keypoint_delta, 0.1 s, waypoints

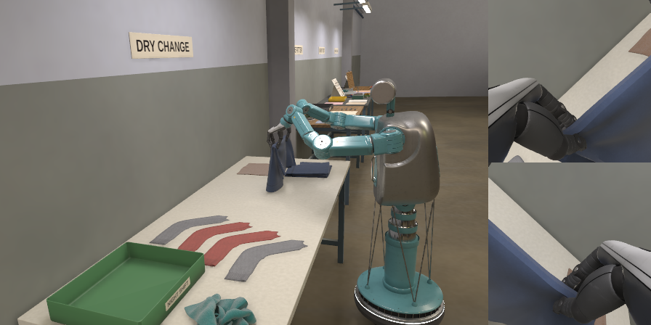R 212 465 2204, -6 100 2, -93 -6 35, 3, tips 14 32 125, 22 49 125, 1 50 126. L 147 466 2030, -5 100 2, 93 6 -36, 4, tips 15 -32 125, 21 -50 125, 6 -52 126. Base. Camera 1539, -1 26 96, 100 5 0

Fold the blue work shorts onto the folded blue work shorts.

R493480503491500503500500500t504533486i496479489m503490495 L493480504491501502499500499t504467486i498520491m500510495 B500500500
